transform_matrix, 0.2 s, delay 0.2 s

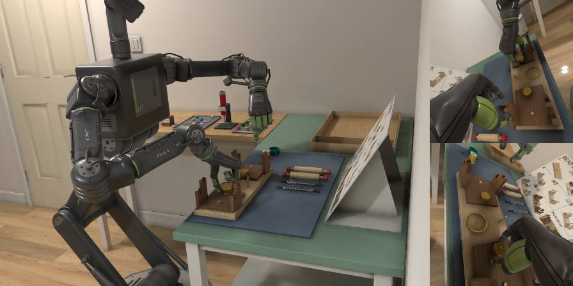R 417 -107 58, 0 1 -100, 64 77 1, 19, tips 16 23 125, 15 68 126, 7 45 69, -10 42 62, -21 41 56. L 445 102 163, 0 0 -100, -35 94 0, 19, tips 15 -23 124, 15 -71 126, 6 -43 74, -10 -40 66, -22 -39 60. Base. Camera 927 -1214 608, -41 85 -31, 91 41 -9
right matrix: -0.769 0.639 0.000 0.417 0.639 0.769 0.009 -0.107 0.006 0.007 -1.000 0.058; gripper: 0.019; thumb: 0.016 0.023 0.125; index: 0.015 0.068 0.126; middle: 0.007 0.045 0.069; ring: -0.010 0.042 0.062; little: -0.021 0.041 0.056
left matrix: -0.936 -0.352 -0.002 0.445 -0.352 0.936 0.000 0.102 0.002 0.001 -1.000 0.163; gripper: 0.019; thumb: 0.015 -0.023 0.124; index: 0.015 -0.071 0.126; middle: 0.006 -0.043 0.074; ring: -0.010 -0.040 0.066; little: -0.022 -0.039 0.060
base: 0.000 0.000 0.000

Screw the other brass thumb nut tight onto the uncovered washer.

right matrix: -0.769 0.640 0.000 0.418 0.640 0.768 0.009 -0.107 0.006 0.006 -1.000 0.058; gripper: 0.006; thumb: -0.002 0.032 0.125; index: 0.032 0.059 0.126; middle: 0.007 0.045 0.068; little: -0.022 0.041 0.056
left matrix: -0.936 -0.352 -0.003 0.445 -0.352 0.936 0.000 0.102 0.002 0.001 -1.000 0.163; gripper: 0.018; index: 0.016 -0.070 0.125; ring: -0.010 -0.040 0.065
